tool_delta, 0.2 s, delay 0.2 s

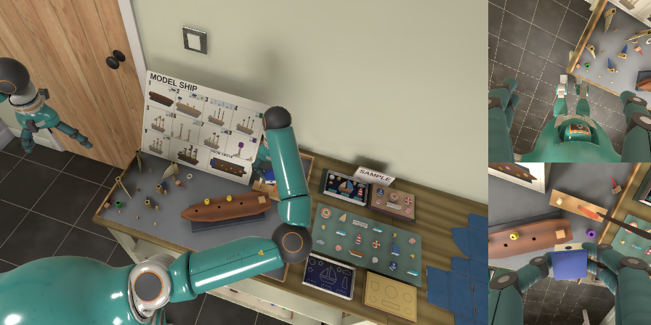R 147 807 496, 9 99 -7, 99 -8 6, 30, tips 0 -24 145, 12 22 146, -12 23 146. L -447 691 491, 0 100 0, 100 0 8, 126, tips 0 75 145, 12 -74 147, -12 -74 147. Base. Camera 1839, 6 83 55, 100 -8 0

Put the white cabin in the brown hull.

R472502574501501490485t500515495i500487496m500490497 L500500500 B500500500
